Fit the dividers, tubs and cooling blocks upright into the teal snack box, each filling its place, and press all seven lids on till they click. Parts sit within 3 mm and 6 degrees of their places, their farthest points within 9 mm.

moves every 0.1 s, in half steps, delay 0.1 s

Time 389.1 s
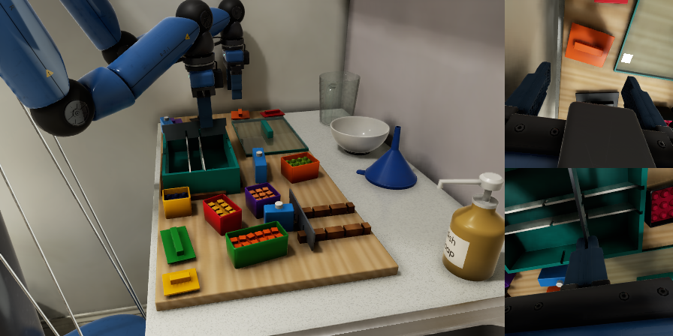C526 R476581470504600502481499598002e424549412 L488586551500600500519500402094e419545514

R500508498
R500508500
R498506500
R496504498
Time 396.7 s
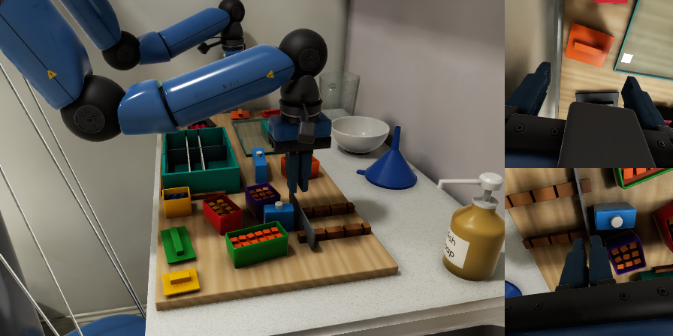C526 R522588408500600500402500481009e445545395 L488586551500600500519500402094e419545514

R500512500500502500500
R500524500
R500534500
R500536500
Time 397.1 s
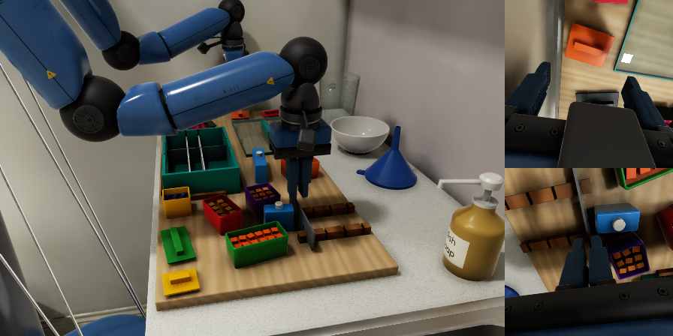C526 R522592408500600500402500482009e445545395 L488586551500600500519500402094e419545514

R498528500
R494530498
R496532498500500502491
hold
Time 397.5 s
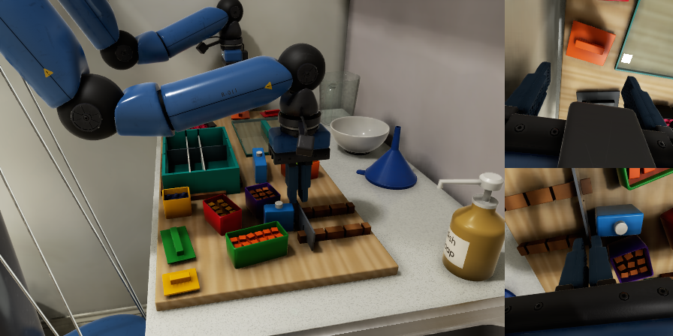C526 R522593408501600499402501482009e445545395 L487585551500600500519500402094e419545514

hold
hold
hold
hold
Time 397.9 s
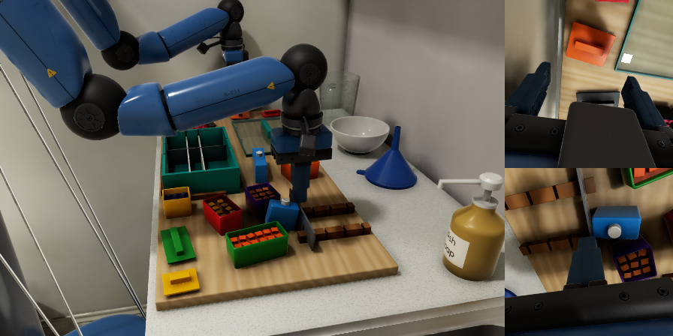C526 R523594409501600499402501481000e445545396 L487586551500600500519500402094e419545514

hold
R488530495
hold
hold
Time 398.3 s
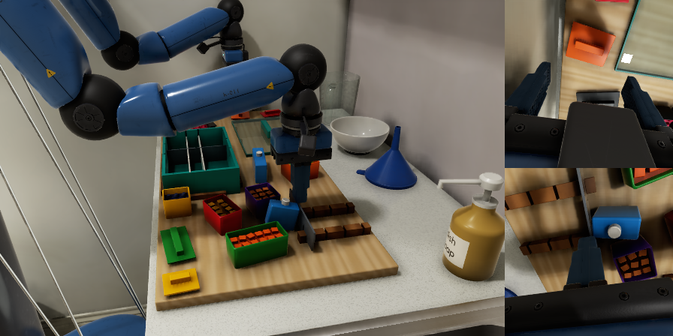C526 R523593409502600499402501481000e445545396 L487586551500600500519500402094e419545514

hold
R504504498500500500500
hold
hold
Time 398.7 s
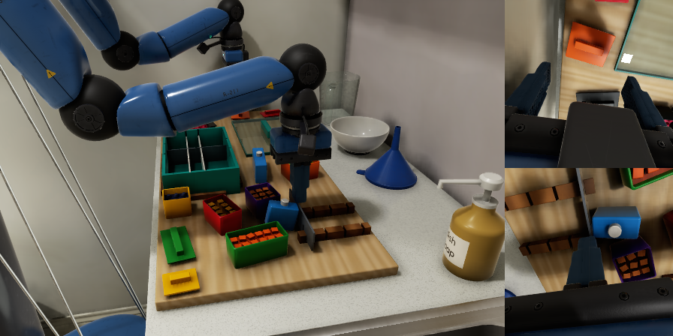C526 R523593408502600498402501481000e445545396 L487586551500600500519500402094e419545514

hold
hold
hold
hold
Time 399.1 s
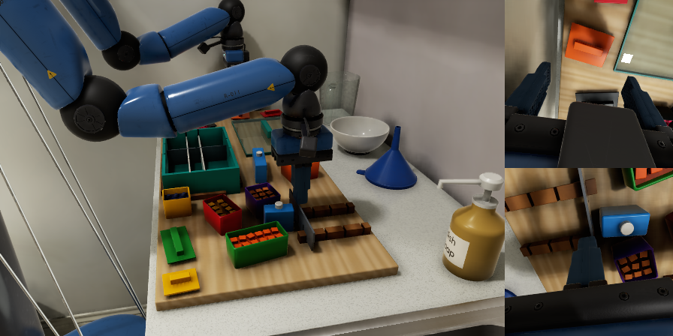C526 R523594408501600499402501481000e445545395 L488585551500600500519500402094e419545514

R502500500
R498506500500500502514
R492518498
R488524497502500502500
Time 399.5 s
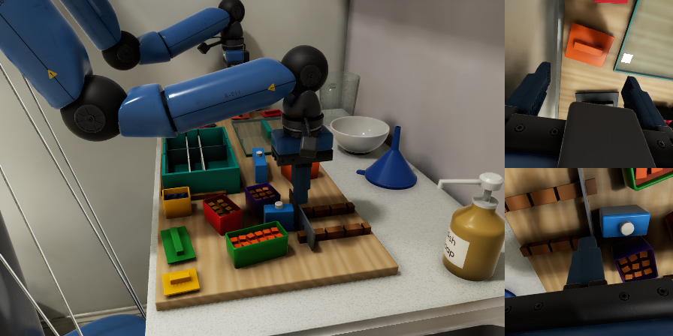C526 R523594408501600499402501481000e445545396 L488586551500600500519500402094e419545514

R490524497
hold
R484524497
hold
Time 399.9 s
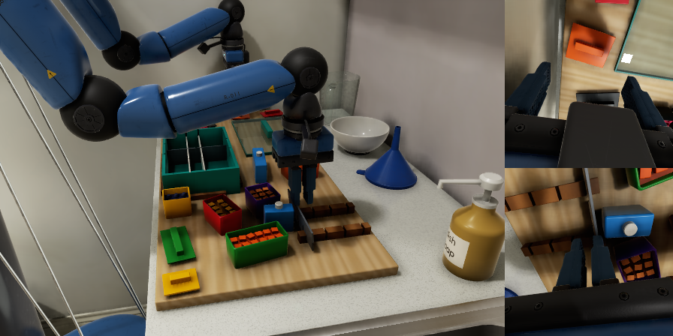C526 R524594408502600500402502481013e444545395 L488586551500600500519500402094e419545514

R484520497
R484516497
R484508497
R484502497
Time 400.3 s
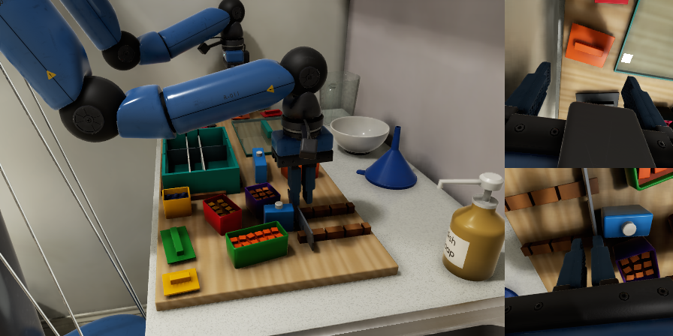C526 R524594408502600500402502481013e444545395 L488586551500600500519500402094e419545514

R486496497
R486488497
R494478498
R498476502
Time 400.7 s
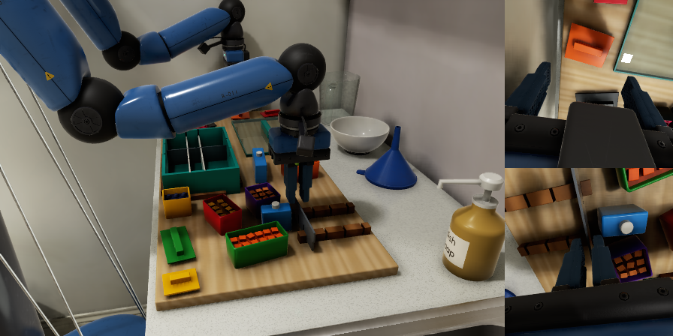C526 R522592408500600500402500481014e444545395 L488586550500600500519500402094e419545514

R498478508
R499484512
R499490514
R499494510
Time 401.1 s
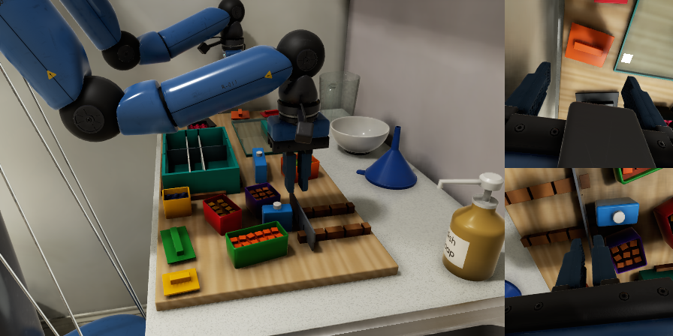C526 R522588410500600500402500481014e444545396 L488586551500600500519500402094e419545514

R498498506
hold
hold
hold
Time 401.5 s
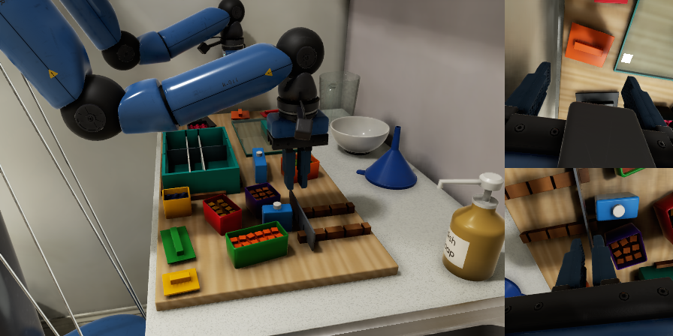C526 R521588411500600500402500481014e444545396 L488586551500600500519500402094e419545514

hold
hold
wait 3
R500504500
R500512500
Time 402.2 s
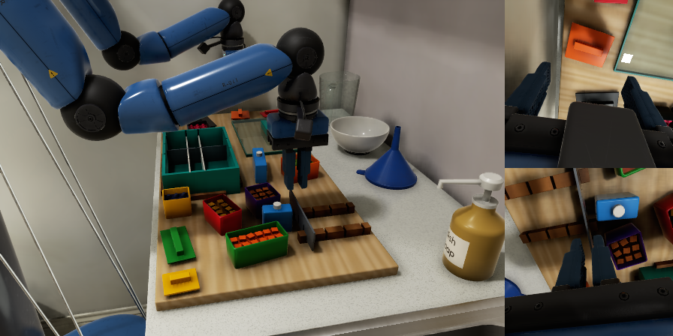C526 R521588411500600500402500481014e444545396 L488586551500600500519500402094e419545514

R500526500
R500536500
R498534500
R498528500500500500500
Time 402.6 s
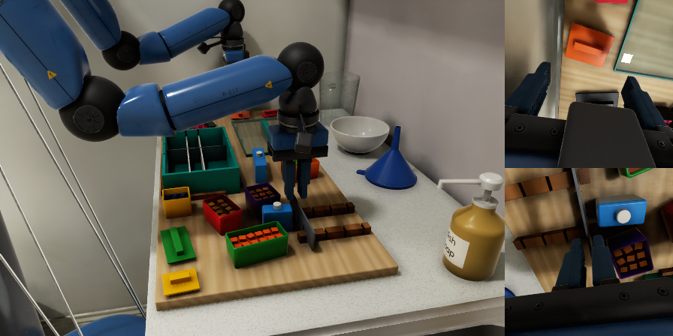C526 R522594411500600500402500481014e444545396 L488586551500600500519500402094e419545514

R498518500
R500508500
hold
hold
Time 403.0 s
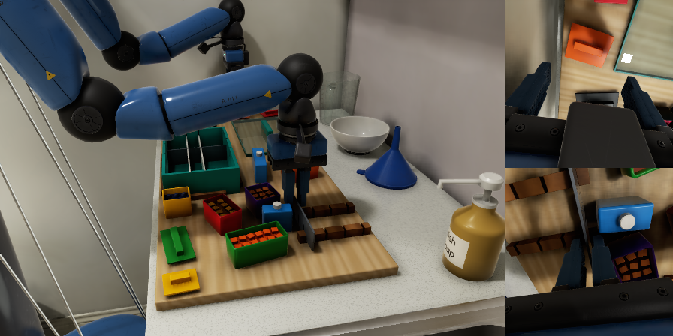C526 R521598411500600500402500481014e443545396 L488586551500600500519500402094e419545514

R500500500500500500486
hold
hold
hold
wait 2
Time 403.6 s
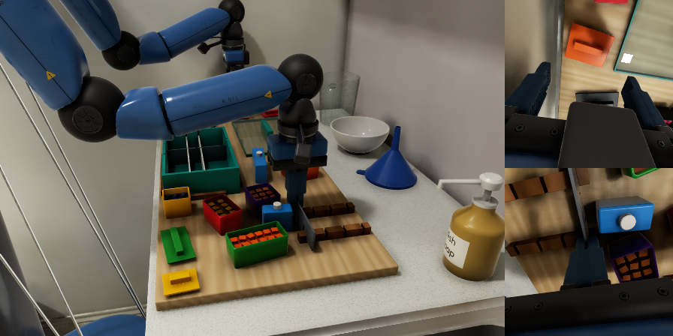C526 R521598411500600500402500481002e443545396 L488586551500600500519500402094e419545514

hold
hold
R500490500
R500478500
R498454502500502500500
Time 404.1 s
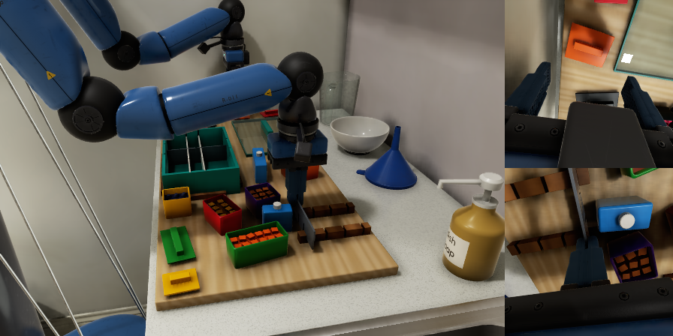C526 R521596411500600500402500481002e443545396 L488586551500600500519500402094e419545514

R492434506500508500500
R477428523500524498500
R462434542502542496500
R445456559506558494500
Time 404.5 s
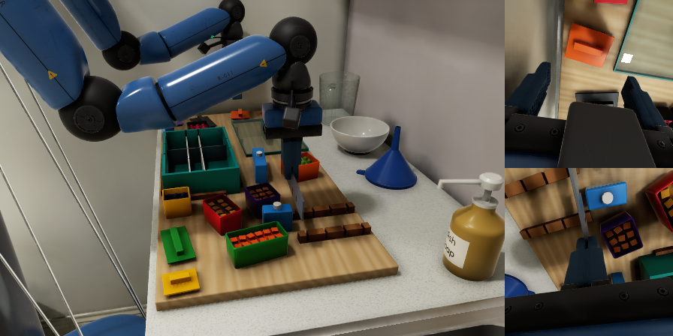C526 R518582415502600500400502495002e443545397 L488586550500600500519500402094e419545514

R434478570508568492500
R430492574508574494500
R430498576510576497500
R432504576510576501500
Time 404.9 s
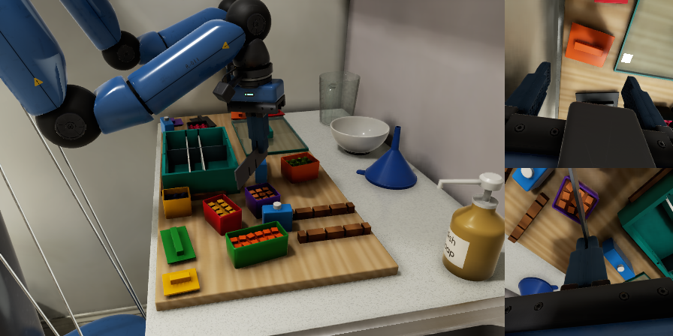C526 R504578430508600503411506545002e433549400 L488586551500600500519500402094e419545514

R432506576510576505500
R434508576508574508500
R436510574506572508500
R445508563506562506500
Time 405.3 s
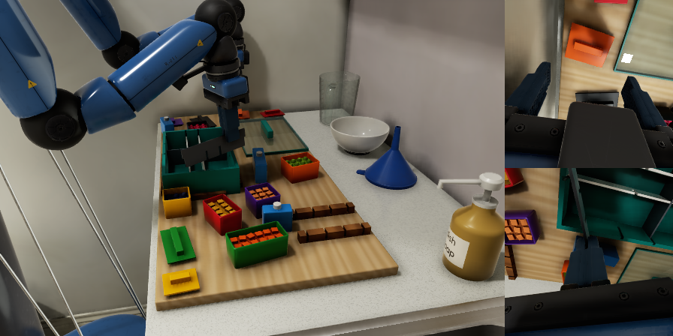C526 R490579447507600504450500586002e425551402 L488586551500600500519500402094e419545514

R457508549504550506500
R472504532502532504500
R487502515502516502500
R496502504
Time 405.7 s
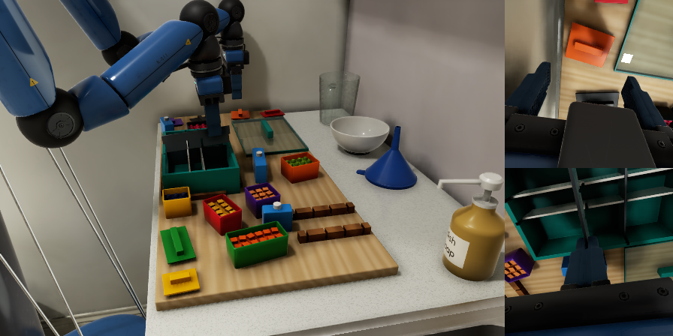C526 R481580456506600504480497598002e422551404 L488586551500600500519500402094e419545514

hold
hold
hold
R498500500498500500500
R500502500
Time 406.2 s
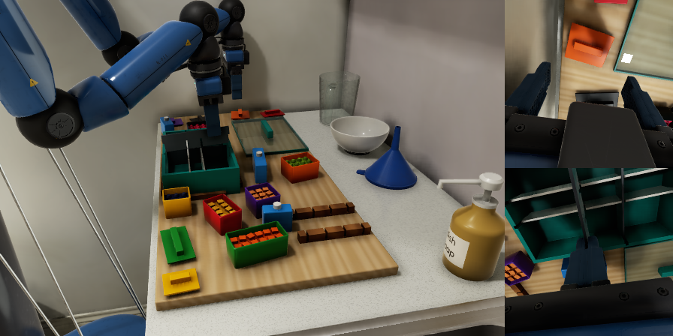C526 R481580456506600505481496598002e422551404 L488586551500600500519500402094e419545514

R500504500496500500500
R502506500496500500500
R502508500496500502500
R500508500
